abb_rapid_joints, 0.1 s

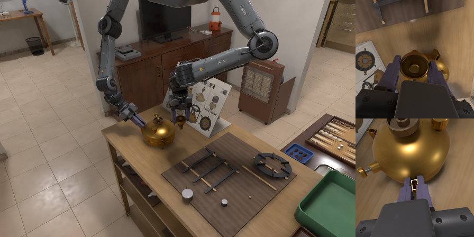R joints 38 4 -106 37 -38 28 -2, 272 19 65, -39 59 -71, 84 54 0, 12. L joints -15 47 -31 115 -62 -57 172, 196 258 199, 0 -1 -100, 92 -40 0, 52. Torso joints 786. Base. Camera 759 955 854, -50 -64 -59, -78 63 -2
T_ROB_R: MoveAbsJ [37.5,4.4,-105.7,36.6,-37.9,28.2,-1.8], vmax, fine, tool0;
T_ROB_R: g_MoveTo 11.6;
T_ROB_L: MoveAbsJ [-15.4,47.3,-30.8,115.1,-61.6,-56.9,172.4], vmax, fine, tool0;
T_ROB_L: g_MoveTo 51.8;
Set_torso [786.3];
Set_base [0.0,0.0,0.0];

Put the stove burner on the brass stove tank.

T_ROB_R: MoveAbsJ [37.7,4.6,-105.8,36.9,-38.1,28.0,-1.8], vmax, fine, tool0;
T_ROB_R: g_MoveTo 0.0;
T_ROB_L: MoveAbsJ [-20.5,39.4,-21.9,115.4,-65.5,-62.2,171.6], vmax, fine, tool0;
T_ROB_L: g_MoveTo 41.7;
